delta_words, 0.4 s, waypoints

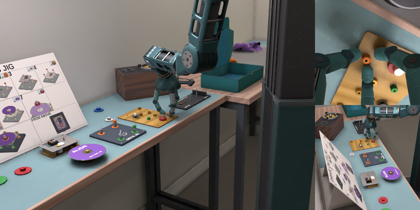R 26 521 1431, 0 100 0, -64 0 -77, 23, tips 0 -20 152, 17 10 153, -17 10 152. Base. Camera 543, -1 32 95, 100 3 0

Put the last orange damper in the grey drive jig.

R down 1 away 2 tipaway 0 close 6t500504500i496498500m503499500 B500500500
